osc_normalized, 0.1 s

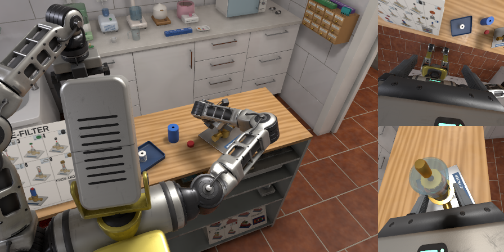R 474 -507 76, 17 -67 -73, -97 -24 0, 58. L 341 13 464, 0 0 -100, 0 -100 0, 110. Base. Camera -332 -29 931, 68 -26 -68, -35 -94 1

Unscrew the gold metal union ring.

[-0.001, 0.001, 0.000, 0.003, 0.003, 0.247, 0.12, 0.000, 0.000, 0.000, 0.000, 0.000, 0.000, -1.00, 0.000, 0.000, 0.000]
